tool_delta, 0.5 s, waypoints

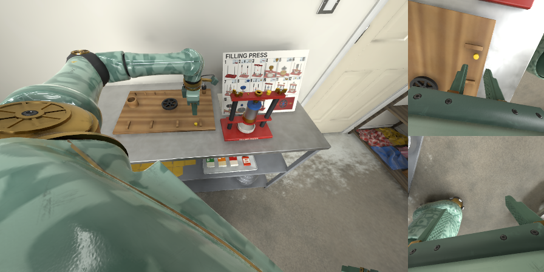R 526 637 -142, 0 100 0, 77 0 -64, 110. L -41 437 459, 0 100 0, 1 0 -100, 32. Base. Head 40 55. Camera 1358, 0 82 58, 100 0 0

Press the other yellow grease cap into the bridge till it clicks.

R500500500 L500499557501500495500 B500500500
